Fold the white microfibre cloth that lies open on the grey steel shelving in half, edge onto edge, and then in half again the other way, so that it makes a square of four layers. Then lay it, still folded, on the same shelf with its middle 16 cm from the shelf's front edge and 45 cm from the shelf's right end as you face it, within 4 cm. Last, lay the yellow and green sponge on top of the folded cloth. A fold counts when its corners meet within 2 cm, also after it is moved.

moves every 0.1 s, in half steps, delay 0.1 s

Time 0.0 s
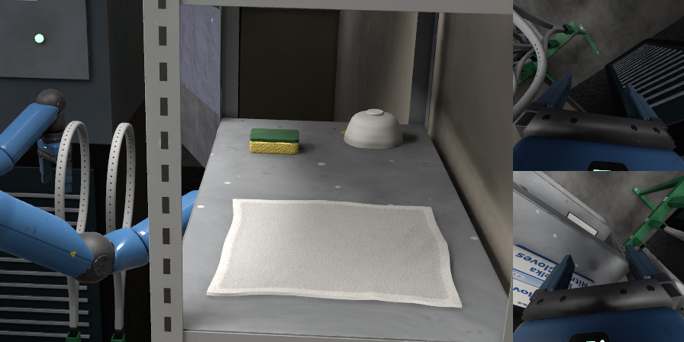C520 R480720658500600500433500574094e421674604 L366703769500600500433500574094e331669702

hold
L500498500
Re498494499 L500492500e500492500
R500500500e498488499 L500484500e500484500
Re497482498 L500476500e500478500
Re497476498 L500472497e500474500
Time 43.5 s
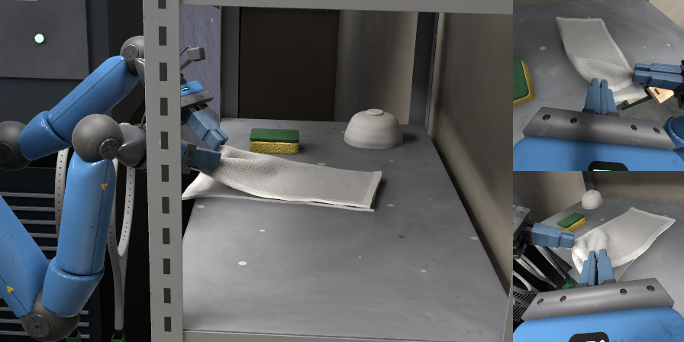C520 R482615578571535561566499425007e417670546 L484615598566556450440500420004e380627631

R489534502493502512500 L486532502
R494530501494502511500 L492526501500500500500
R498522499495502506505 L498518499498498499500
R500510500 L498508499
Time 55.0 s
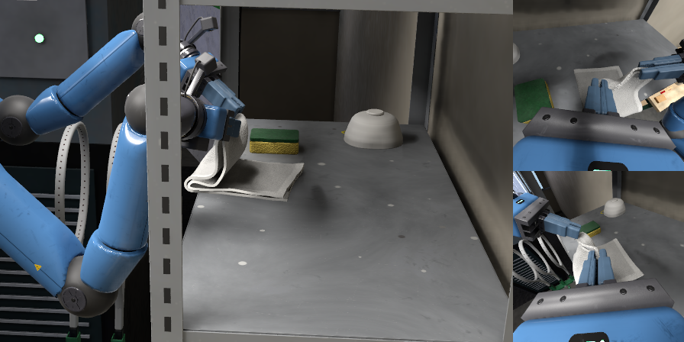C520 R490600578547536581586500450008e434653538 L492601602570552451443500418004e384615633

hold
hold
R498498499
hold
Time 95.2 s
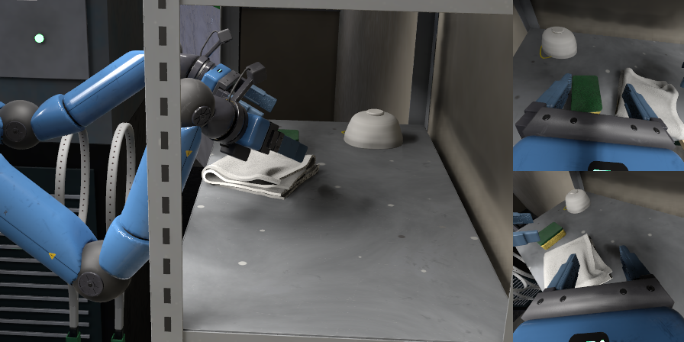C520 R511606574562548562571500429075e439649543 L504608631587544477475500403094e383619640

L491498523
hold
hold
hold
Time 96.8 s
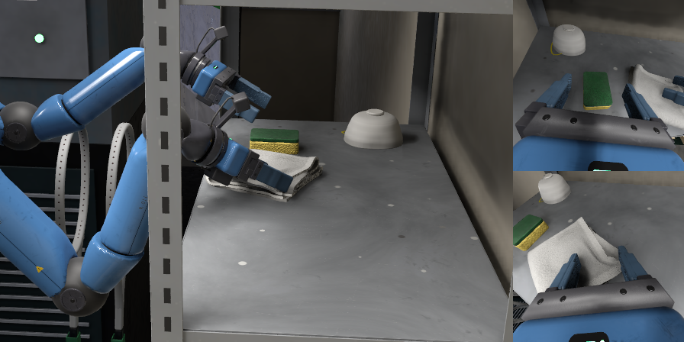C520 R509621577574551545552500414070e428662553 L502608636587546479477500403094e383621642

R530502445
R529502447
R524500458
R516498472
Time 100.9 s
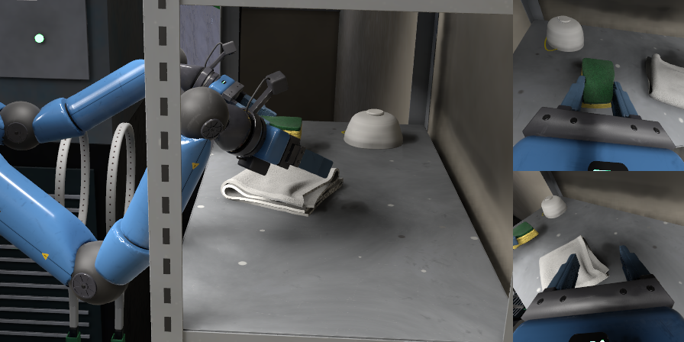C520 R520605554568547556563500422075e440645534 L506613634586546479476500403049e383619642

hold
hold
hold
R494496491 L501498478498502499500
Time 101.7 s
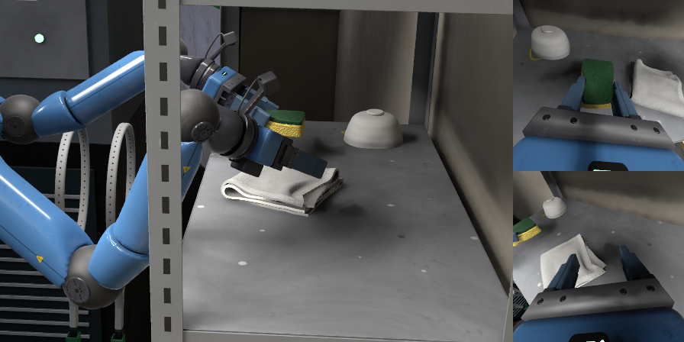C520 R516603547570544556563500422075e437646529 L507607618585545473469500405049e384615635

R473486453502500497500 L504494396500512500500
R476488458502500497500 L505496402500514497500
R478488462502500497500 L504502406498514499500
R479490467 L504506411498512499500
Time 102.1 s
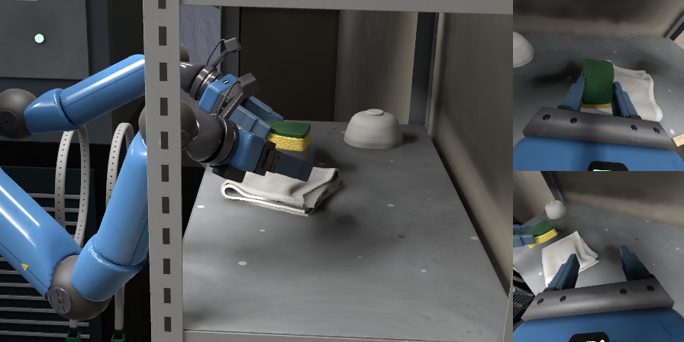C520 R511601537571541557563500422075e434646522 L508607596582544464460500408049e385608626

R483490470501500498500 L504512414500510497500
R485492474 L504518424500508497500
R488492479 L504524441500508497500
R494496488 L501530468500506500500
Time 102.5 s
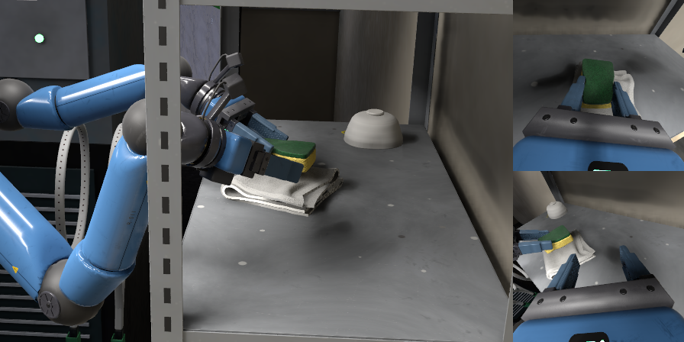C520 R507599531571540557563500422075e432645518 L509611579580543458454501411049e385602619

L499530492500502503500
R499498504500498500500 L500524503502500504500
R499498504 L500514503500500503500
L499506502
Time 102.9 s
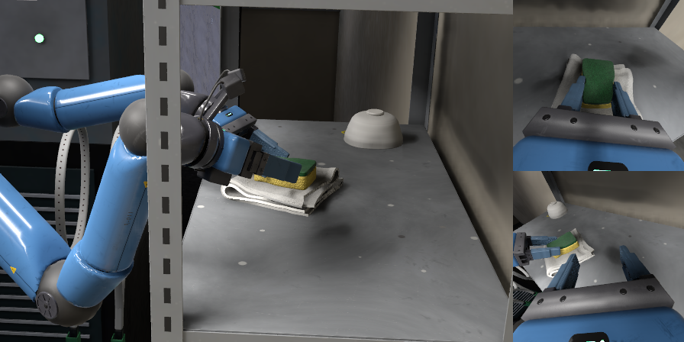C520 R507599531571540558564500423075e432645517 L509616578579545458453500412049e385601618

hold
hold
R500500500
L500502500502500501539
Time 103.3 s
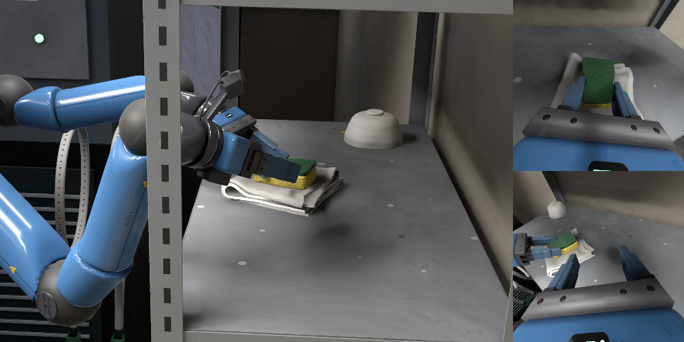C520 R507599531571540558564500423075e432645517 L509617578579545458453500412049e385601618

L500500500
L499498502
L499496502
L500496500
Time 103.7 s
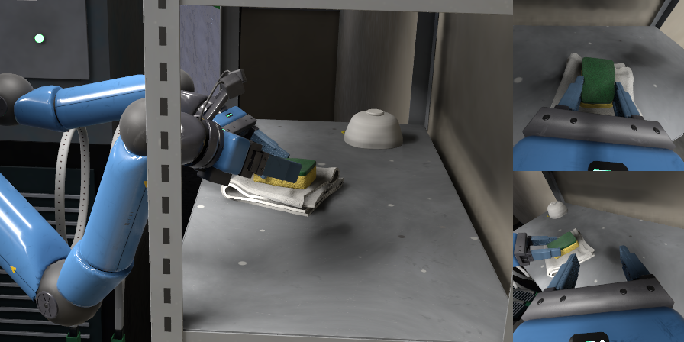C520 R507599531571540558564500423075e432645517 L509616578579545458453500412061e385600618

hold
L498494499
L496482502498502499500
L491470506
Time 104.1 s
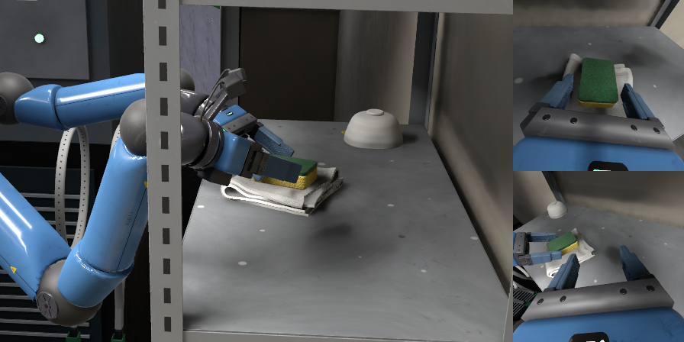C520 R507599531571540558564500423075e432645517 L509615578579545458453500412088e385600618

L484456511498502499500
L477446518500504497500
L467442535500504497500
L458448551497504498500
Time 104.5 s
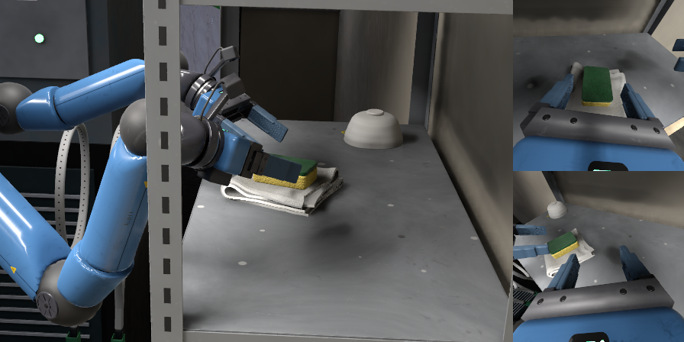C520 R507599531571540558564500423075e432645517 L505605581578544456451500413088e385605620

L452452562496504495500
L450456568498504493500
L458464556496504495500
L470474540496504495500
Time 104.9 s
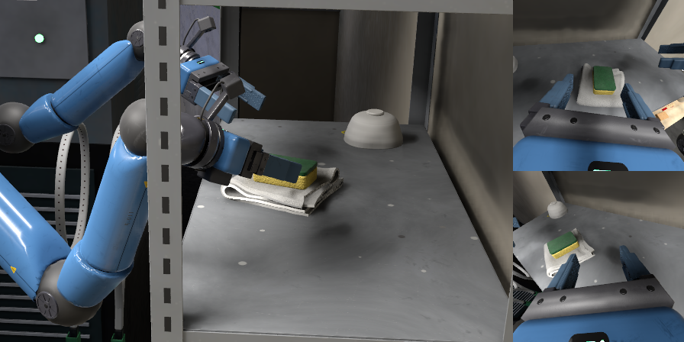C520 R507599531571540558564500423075e432645517 L494594596579539452448500414088e383618629

L485488521
hold
hold
L501498498
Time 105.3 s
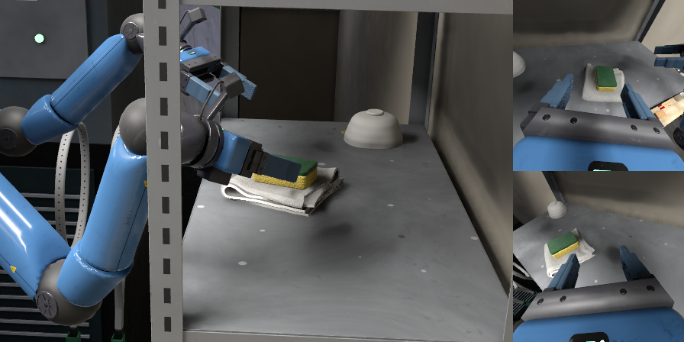C520 R507599531571540558564500423075e432645517 L492593599579538451447500415088e383620631

R500500503502500501491
R507508515499504502500
R513518529498510503474
R520530547496516505500 L499500502
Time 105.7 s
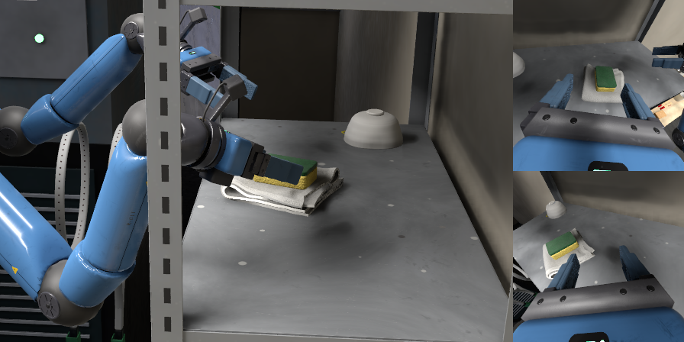C520 R509601534572542555561500421060e433646520 L492593598579538451447500415088e383620631

R528540560495520506471
R533542564495520506500
R531542563496516505489
R524538548498512503500
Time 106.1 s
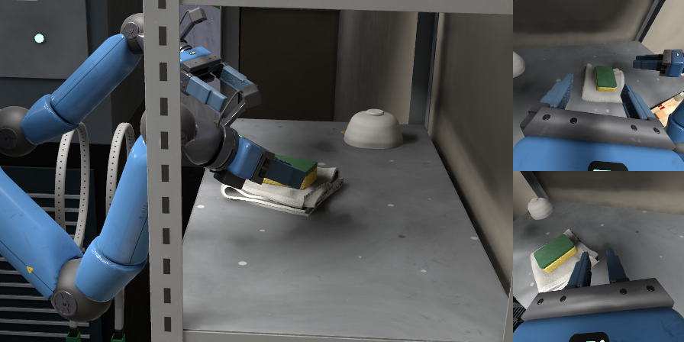C520 R515609546577546545550500413025e434651531 L492593599579538451447500415088e383620631

R517534530499508502500
R511532516499506502500
R508532506498506503500
R504524501499506502500
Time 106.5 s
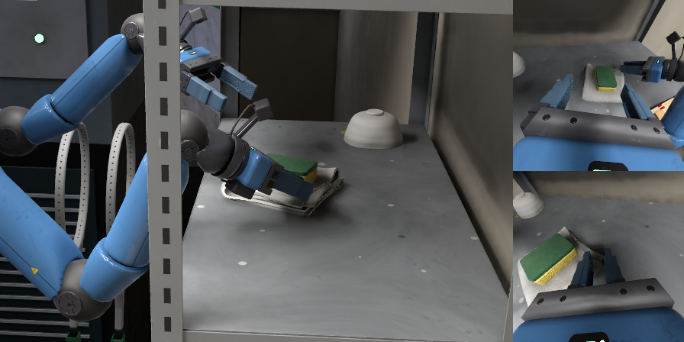C520 R519617552578548539545500411024e432656539 L492593598579538451447500415088e383620631

R503516500
R500512500499502502500
R499508502499502502500
R499504502
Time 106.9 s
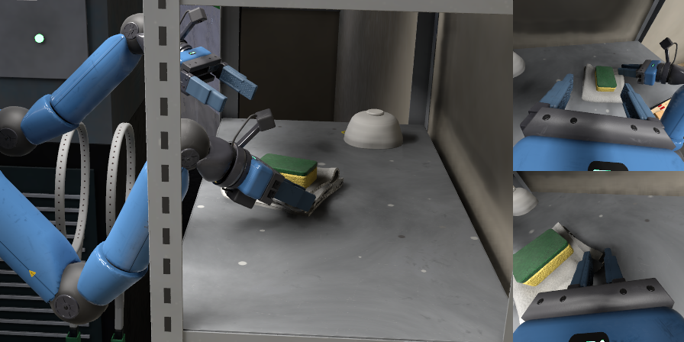C520 R519621552579549536542500409024e430658541 L492593598579538451447500415088e383620631

hold
hold
R501502498505502504500
R501502498508504506492
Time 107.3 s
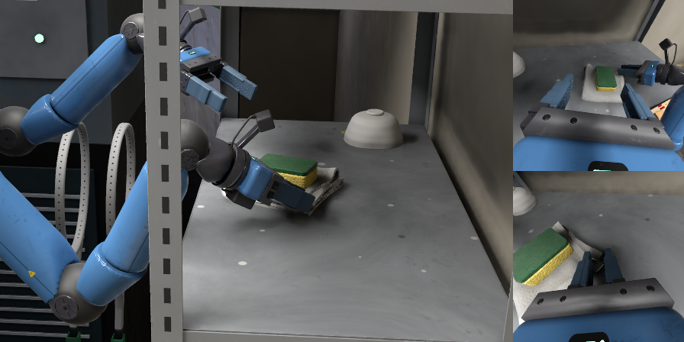C520 R519621552579549536542500409024e430658541 L492593598579538451447500415088e383620631

hold
R500500500502500501485
R499500504
R498500506500500500476
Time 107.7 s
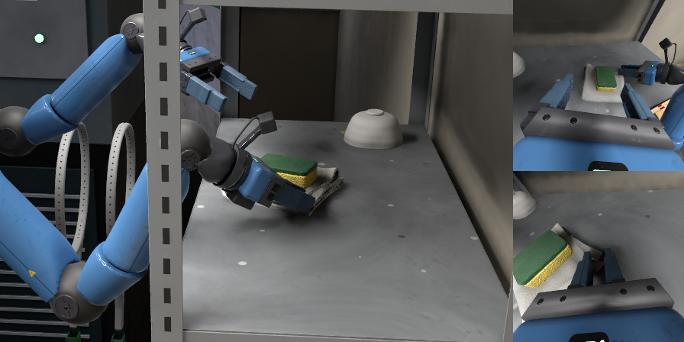C520 R520621552578550537540505409024e430658541 L492593598579538451447500415088e383620631

R497500508
R496500509
R497502508
R496502505
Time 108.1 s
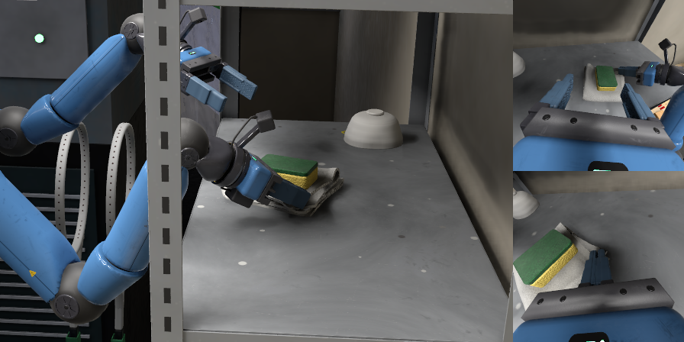C520 R519621554578550537540505409002e430659542 L492593599579538451447500415088e383620631

R498500503
hold
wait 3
R500496500
R500490500
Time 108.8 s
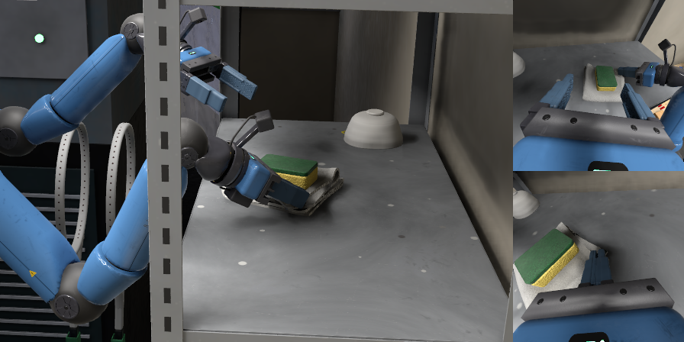C520 R519621554578550537540505409002e430659542 L492593598579538451447500415088e383620631

R502488501
R506490502
R508494503
R506498502
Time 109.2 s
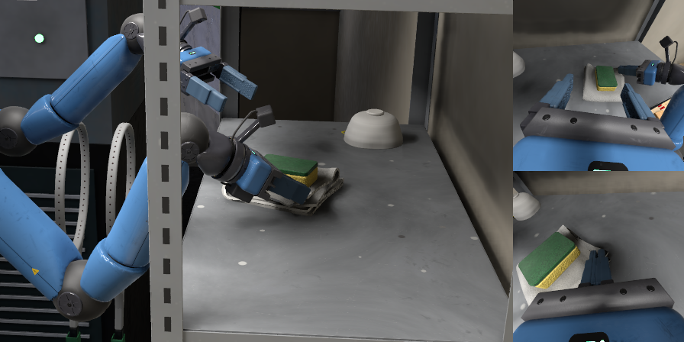C520 R519619554578550537540505409002e432657542 L492593598579538451447500415088e383620631

hold
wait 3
R500500500
hold
L511512481
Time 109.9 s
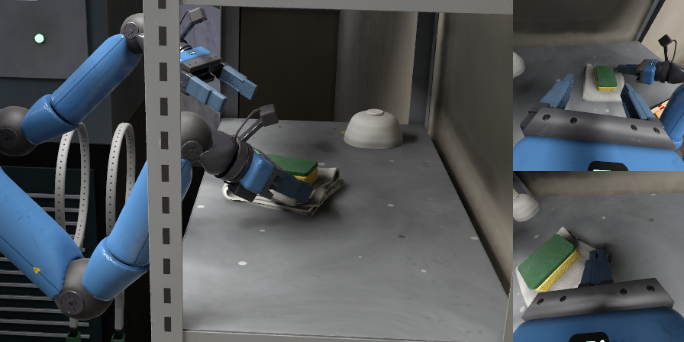C520 R520619554578550537540505409002e432657542 L492593598579538451447500415088e383620631

L529534454498500496500
L540548435496500495500
L544552430496498495500
L539548437
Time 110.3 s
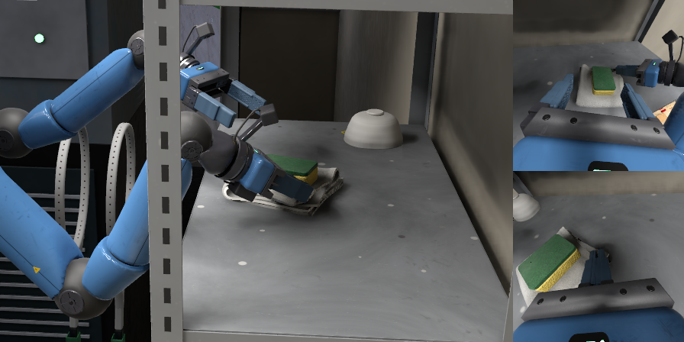C520 R520619555578550537540504409002e432657542 L497599590579536451447500415088e383619627

L532546454498498496500
R499498502 L526542472498496496500
L520540483500496497500
L518538489500496497500
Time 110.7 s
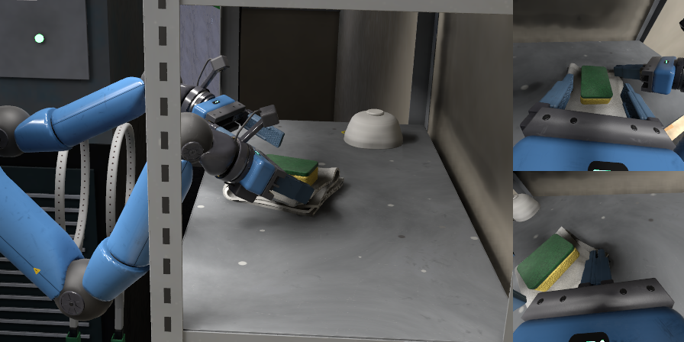C520 R520619554578550537540505409002e432657542 L505610579581533452449500414088e383616621

L517538490500494497500
L513528492
L506512495
hold
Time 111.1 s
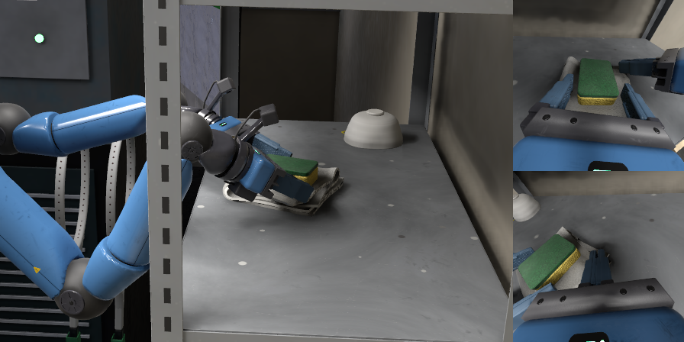C520 R520619554578550537540505409002e432657542 L509617577583531454452501413088e383615619

L497498500
hold
L499500502500500500492
L501500498
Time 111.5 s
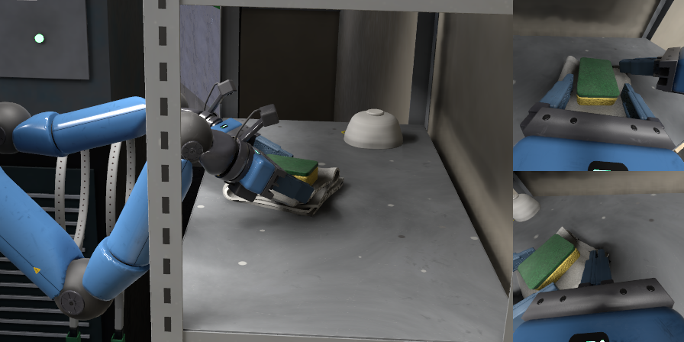C520 R520619554578550537540505409002e432657542 L509618577583531454452501413088e383614619

L504498498
L504498498
L501500498
hold
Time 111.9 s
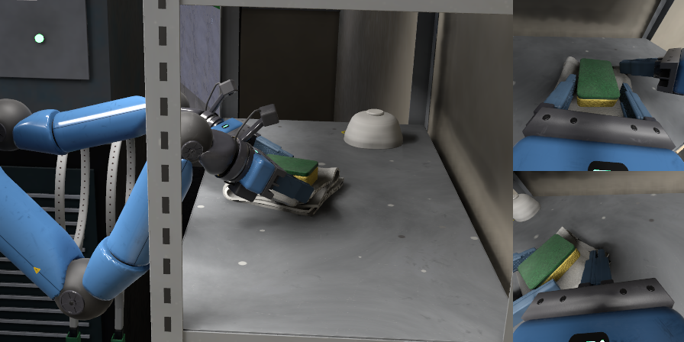C520 R520619554578550537540505409002e432657542 L509618576583531454452501413080e383613619

L498500499500500500467
hold
hold
hold
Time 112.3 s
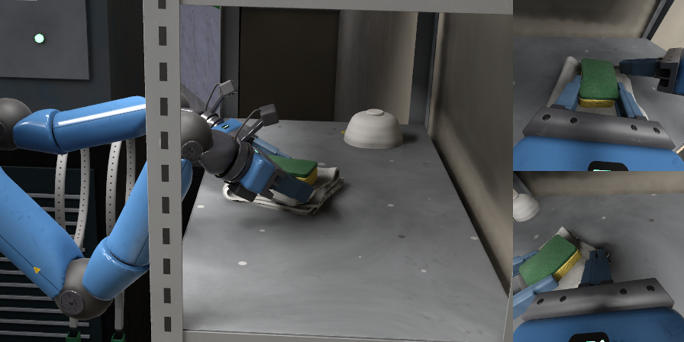C520 R520619554578550537540505409002e432657542 L509618576583531454452501412050e383612619

L500500500
L499488502
L498468503
L496456502
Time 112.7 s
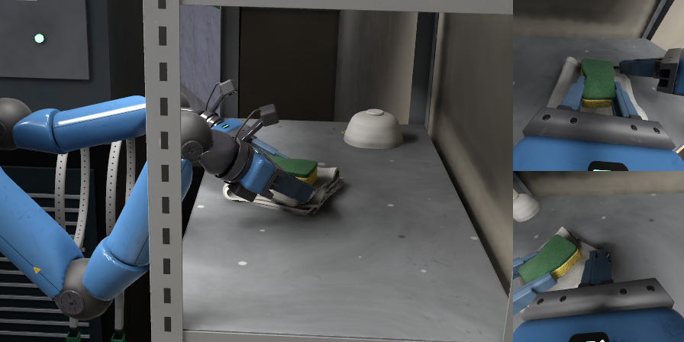C520 R520619554578550537540505409002e432657542 L509617576583531454452501413050e383612619

L495452504
L494464501
hold
hold
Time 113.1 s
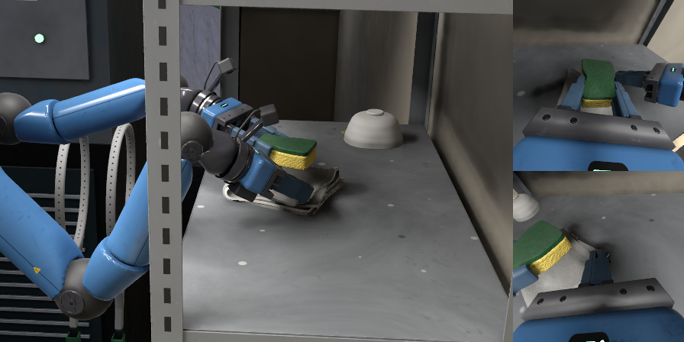C520 R520619554578550537540505409002e432657542 L509608577583531454452501412050e384610619

hold
hold
R500496503
R502494507
R503494510 L499498502
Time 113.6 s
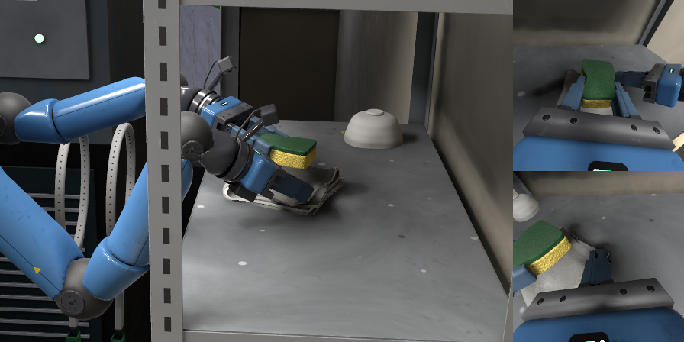C520 R520619555578550537540505409002e432657542 L509608577583531454452501413050e384610619

R503496512
R503500510
R502502507
hold
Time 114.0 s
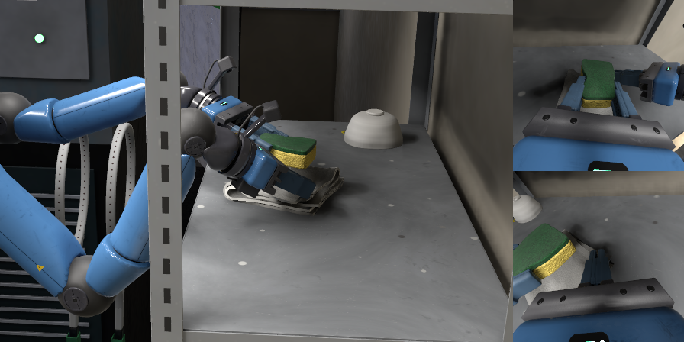C520 R521618557578550537540505409002e433656543 L509608577583531454452501413050e384610619

hold
hold
hold
L500510520
L502520538502500501500
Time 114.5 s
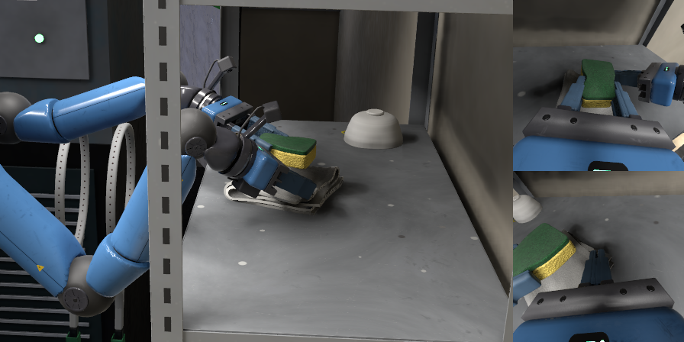C520 R521618557578550537540505409002e433656544 L509609578583531454452501413050e384610620

L503524540
L503524530
L501526513
L500524503
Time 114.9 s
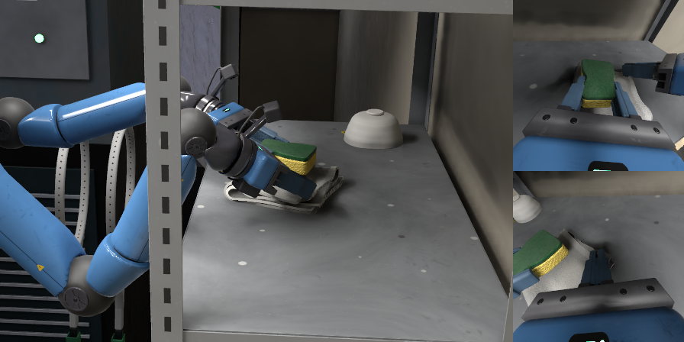C520 R521619557578550537540504409002e433656544 L509614585583532454452501413050e384614623

L498522499
L498522499
hold
L499504502
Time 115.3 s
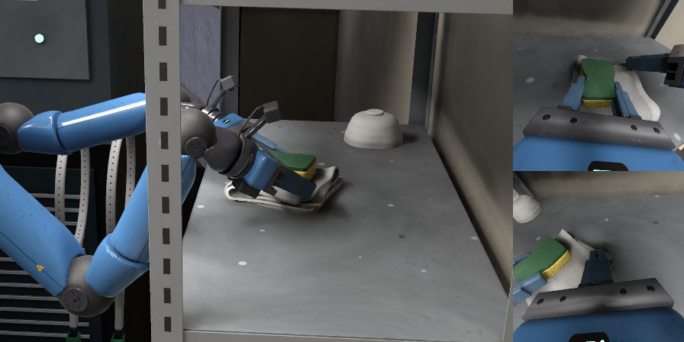C520 R521618557578550537540505409002e433656544 L509618584583532454452501412050e383616623

hold
hold
R502500504
R502502507
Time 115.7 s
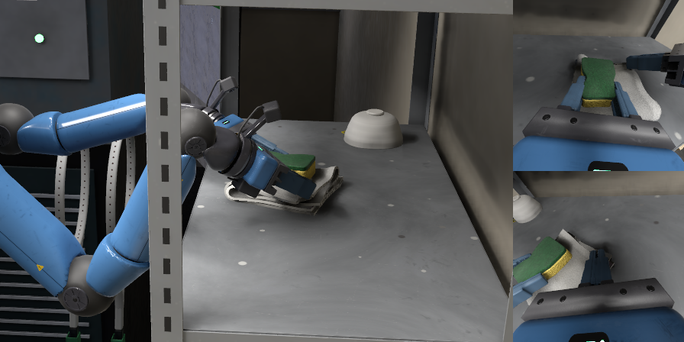C520 R521619557578550537540505409002e433656544 L509618585583532454452501413050e383616623

R502502507
R502504507
hold
R500500503
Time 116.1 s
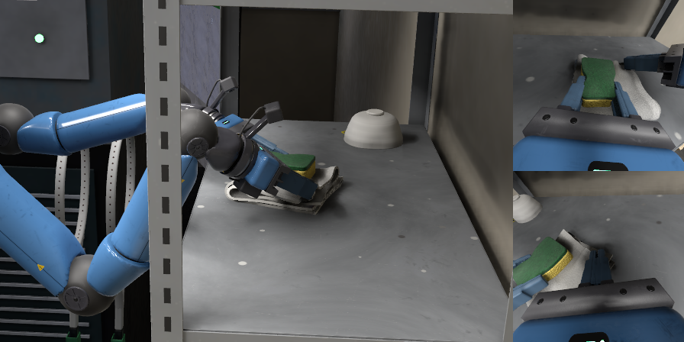C520 R522619559578550537540504409002e433657545 L509618585583532454452501413050e383616623

hold
hold
L500504500
L500506500
L500506500
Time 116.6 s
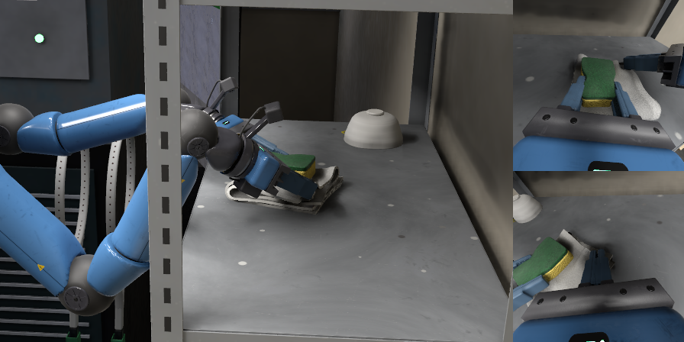C520 R522619559578550537540505409002e433657545 L509619585583532454452501413050e383616623

L500506500
R503500502
R504500505
R502500507
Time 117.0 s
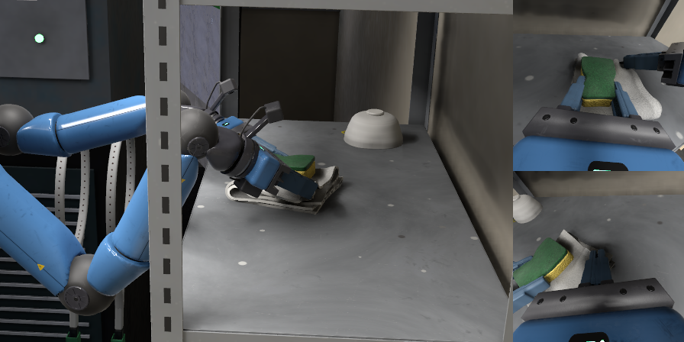C520 R522619559578550537540505409002e433656545 L509619585583532454452501413050e383617623

hold
R502500501
R502500501
hold
hold
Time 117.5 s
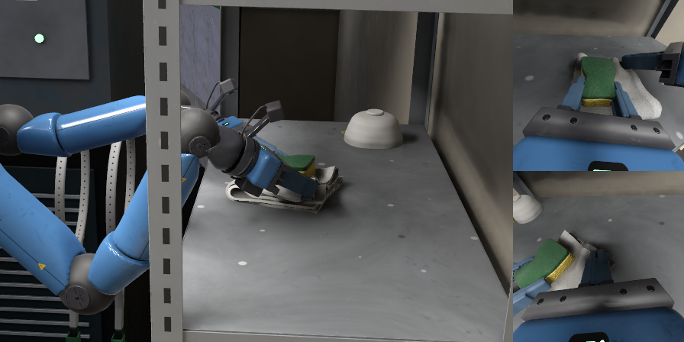C520 R522619560578550537540505409002e433656545 L509619585583532454452501413050e383617623

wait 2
R500494500
R500488500
R500484500
R500486500
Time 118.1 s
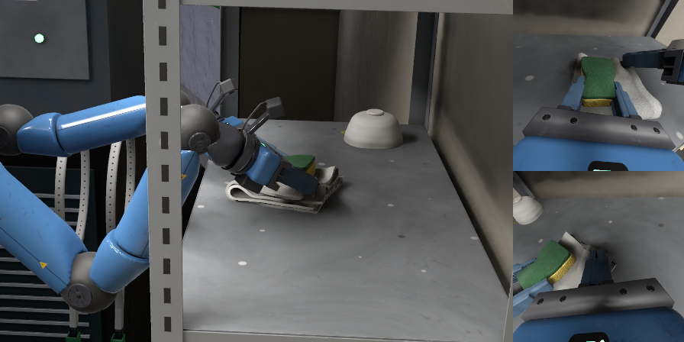C520 R522617560578550537540504409002e434655545 L509619585583532454452501413050e383617623

hold
hold
hold
R504504495
R503510492
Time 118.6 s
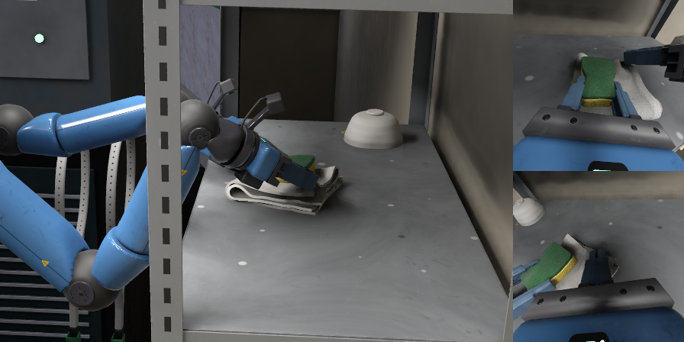C520 R522616560578550537540504409002e435654545 L509619585583532454452501413050e383617623

R502516494
R501518498
R500518500
R502514501 L500502500
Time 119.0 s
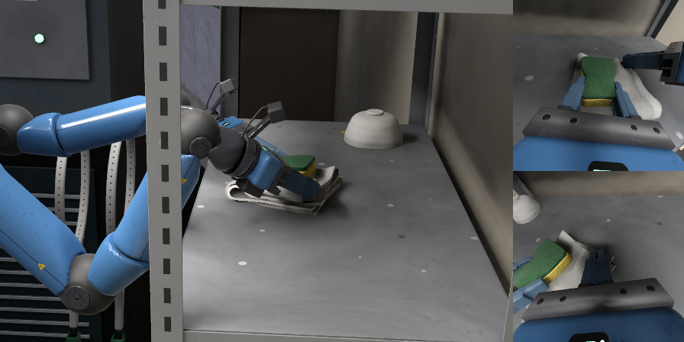C520 R523620559578550537540505409002e433657545 L509619585583532454452501413050e383617623

R502508501 L500498500
L501490498
R500502500 L501478498
L500468500
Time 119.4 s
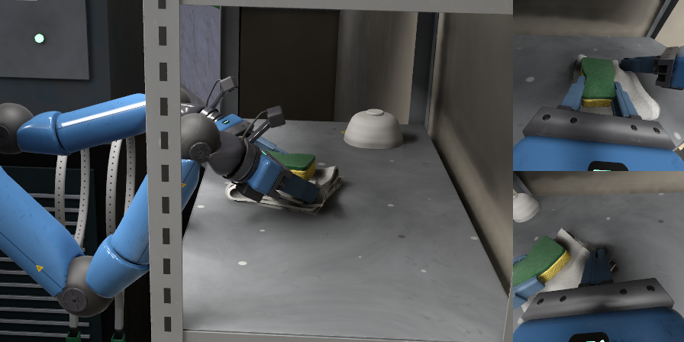C520 R523621559578550537540504409002e432657545 L509618584583532454452501413050e383616623

L500464500
L502468501
L500480500
hold
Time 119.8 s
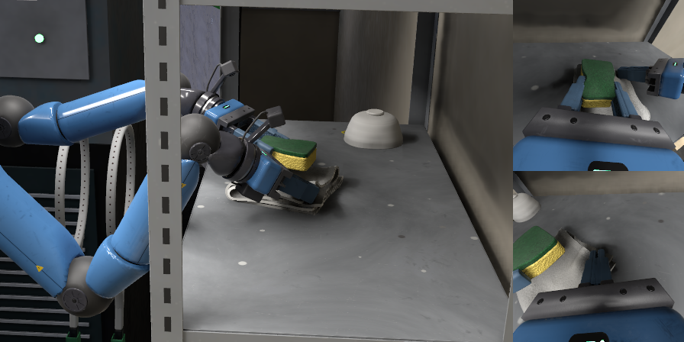C520 R523621559578550537540505409002e432657545 L509611584583532454452501413050e384612623

hold
hold
L503510480500502500500
L506518462
L505522466500502503500
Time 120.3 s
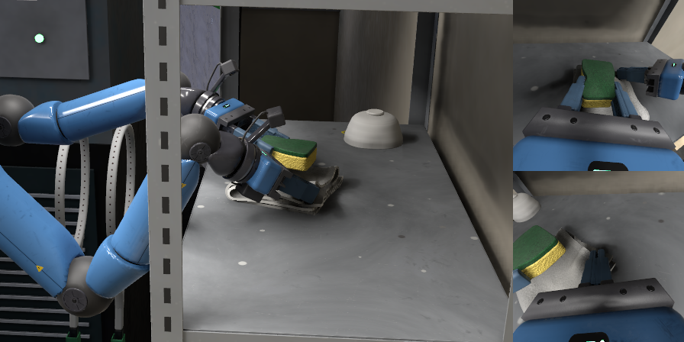C520 R523621559578550537540505409002e432657545 L509612583583532454451501413050e384611622

L503522480501502506500
L500524493
L502520501500498503500
L502516507
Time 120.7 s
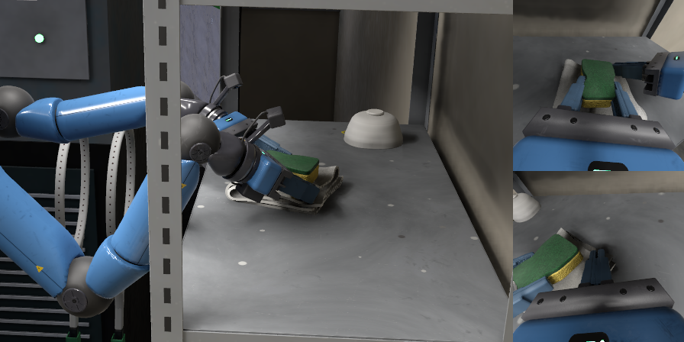C520 R523621559578550537540505409002e432657545 L510617578581534453450500413050e384607620

L502506507
L502508507500500503500
L505506506
L504504505
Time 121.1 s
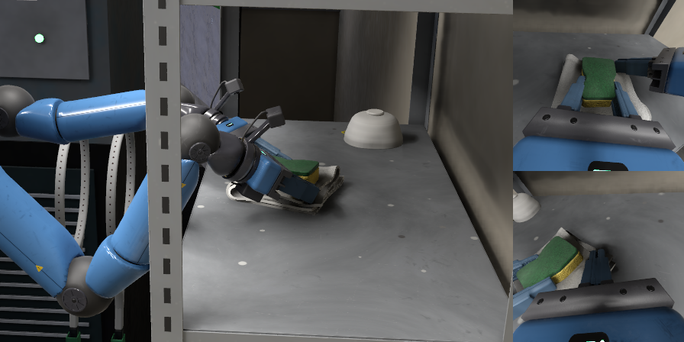C520 R523621559578550537540505409002e432657545 L510619579581535454451500413050e385606620

L502502504502498501500
L500502503
hold
hold
